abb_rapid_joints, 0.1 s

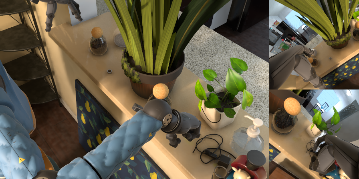R joints -25 83 29 100 71 -58 6, 441 -586 110, 0 -17 -98, 100 1 -1, 10, tips 18 28 107, 26 65 109, 6 44 75, -13 40 67. L joints 120 8 -86 112 84 -96 103, 363 -47 285, 0 0 -100, -100 0 0, 96, tips 17 13 122, 29 -106 123, 6 -107 125, -18 -107 121. Torso joints 586. Camera 36 -866 833, 42 54 -73, 78 -62 0
T_ROB_R: MoveAbsJ [-25.1,83.1,28.9,99.9,70.9,-58.5,5.7], vmax, fine, tool0;
T_ROB_R: g_MoveTo 9.6;
T_ROB_R: Set_thumb [17.5,28.4,107.5];
T_ROB_R: Set_index [25.6,64.8,108.6];
T_ROB_R: Set_middle [5.6,44.2,75.2];
T_ROB_R: Set_ring [-13.1,40.1,66.8];
T_ROB_L: MoveAbsJ [120.1,8.1,-85.8,112.0,84.4,-95.6,103.3], vmax, fine, tool0;
T_ROB_L: g_MoveTo 96.0;
T_ROB_L: Set_thumb [16.8,12.6,122.0];
T_ROB_L: Set_index [29.1,-106.0,123.5];
T_ROB_L: Set_middle [5.6,-106.9,124.6];
T_ROB_L: Set_ring [-18.0,-107.0,121.0];
Set_torso [585.6];

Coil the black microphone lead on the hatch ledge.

T_ROB_R: MoveAbsJ [-24.7,84.1,25.6,99.6,66.5,-56.3,23.3], vmax, fine, tool0;
T_ROB_R: g_MoveTo 9.8;
T_ROB_R: Set_thumb [17.6,28.2,107.5];
T_ROB_R: Set_index [25.3,64.9,108.6];
T_ROB_R: Set_middle [5.6,44.2,75.3];
T_ROB_R: Set_ring [-13.4,40.6,66.9];
